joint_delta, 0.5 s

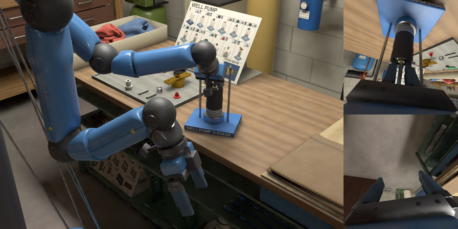R joints 54 -7 133 2 -105 -5, 293 -495 134, 24 -27 -93, 75 66 0, 94. L joints -40 40 64 -42 -95 75, 636 -52 167, 50 45 -74, -67 74 0, 24. Torso joints 686. Base. Camera -105 -1170 794, 40 78 -49, 89 -46 -2

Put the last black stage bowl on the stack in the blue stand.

R499500501499500501500 L464496621473396445540 B500500500
